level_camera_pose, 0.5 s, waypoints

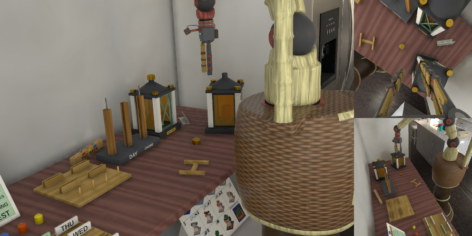R 107 392 1841, 1 100 1, -10 -1 99, 51. Base. Camera 697, -2 31 95, 100 7 0
R527598710501600501490499599051 B500500500

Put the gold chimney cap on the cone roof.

R513627695500600500490500599051
